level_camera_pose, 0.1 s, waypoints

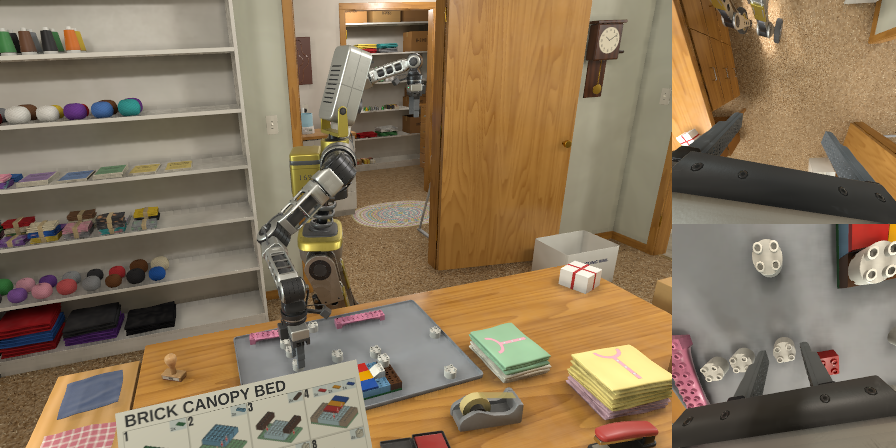R -137 756 992, 0 100 0, 35 0 -94, 45. L 326 228 1939, 0 100 0, -1 0 100, 110. Base. Camera 795, -2 35 94, 100 4 0
R466689498500600500535500406045 L582557735500600500499500600110 B500500500

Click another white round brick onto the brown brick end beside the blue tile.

R466693498500600500535500406045
